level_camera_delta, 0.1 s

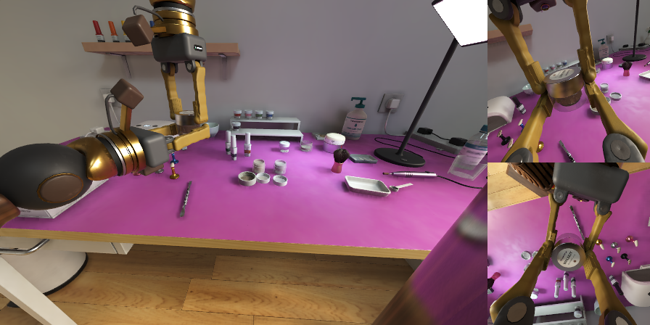R -110 66 333, 0 100 -1, -86 1 51, 51. L -110 100 333, 50 0 87, 87 0 -50, 51. Camera 282, 1 47 88, 100 -1 0

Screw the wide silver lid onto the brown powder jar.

R501500501500488500485 L499500500500497500487
